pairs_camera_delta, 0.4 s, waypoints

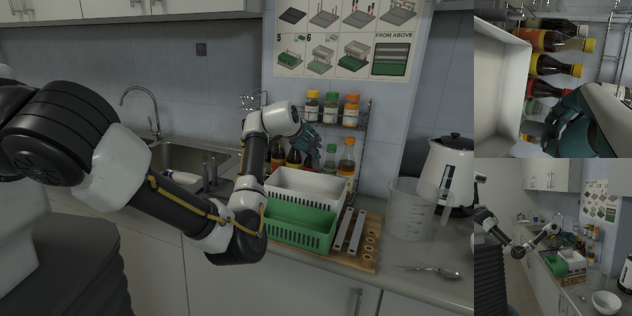R 228 -12 878, 77 54 34, -19 -31 93, 14, tips 15 33 124, 21 63 125, 4 61 126, -12 56 122, -27 58 109. Base. Camera 1376, -1 -92 -38

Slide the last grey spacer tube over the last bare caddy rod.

position x=-133 y=-28 z=+27 rotation rx=+2.8 ry=-3.5 rz=-1.7 grip=-13 thumb thumb_x=+0 thumb_y=+10 thumb_z=-3 index index_x=+0 index_y=-6 index_z=-2 middle middle_x=+0 middle_y=-4 middle_z=-1 little little_x=+0 little_y=+0 little_z=+0 | base forward=+0 left=+0 turn_left=+0.0
